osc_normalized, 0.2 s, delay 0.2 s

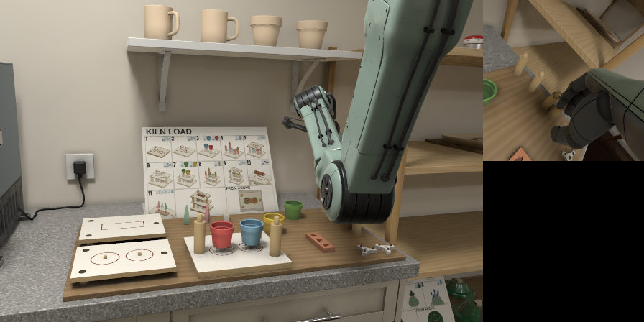R 147 -564 149, -3 -1 -100, -67 -75 3, 34, tips 20 30 149, 31 82 149, 9 82 150, -13 48 80. Base. Camera 176 490 426, 21 -96 -20, -97 -22 4

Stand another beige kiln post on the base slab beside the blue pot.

[-0.108, -0.156, -0.023, 0.005, -0.003, -0.072, 0.42, 0.000, 0.000, 0.000, 0.000, 0.000, 0.000, 0.000, 0.000, 0.000, 0.000, 0.000, 0.000, 0.000, 0.000, 0.000]
